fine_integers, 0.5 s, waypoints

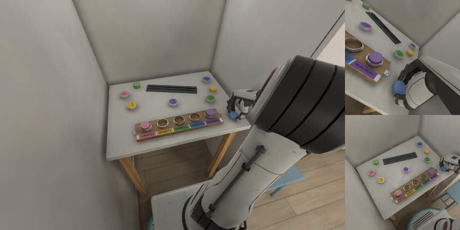R 452 -330 32, 0 1 -100, 100 0 0, 41, tips 21 35 177, 34 98 178, 9 97 178, -14 57 94, -30 55 84. Camera 17 135 622, 65 -17 -74, -25 -97 0
45175,-33046,3167,-22167,-22161,-79,4054,2123,3536,17652,3406,9772,17802,909,9669,17791,-1409,5662,9383,-2987,5535,8441

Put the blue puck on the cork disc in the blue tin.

45294,-32478,4519,-22172,-22169,-75,2384,2225,4316,17493,3341,9301,17709,910,9207,17696,-1407,5721,8847,-2939,5685,7948
